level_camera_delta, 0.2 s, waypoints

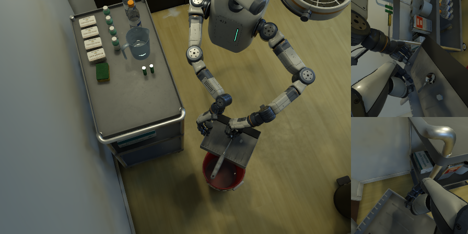R 119 1502 480, 14 81 -58, -92 32 23, 0, tips 15 38 124, 19 52 124, 4 52 125, -12 49 121, -28 51 109. L 239 1464 451, -26 79 -55, 91 1 -41, 0, tips 15 -37 124, 16 -56 125, 6 -44 74, -10 -40 66, -21 -39 60. Camera 2300, -2 93 36, 100 2 0

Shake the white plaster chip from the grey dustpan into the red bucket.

R500516500499500499500t500532483i500489495m501491496r501493497l500500500 L500517500500500500501i500500500m500500500r500500500l500500500
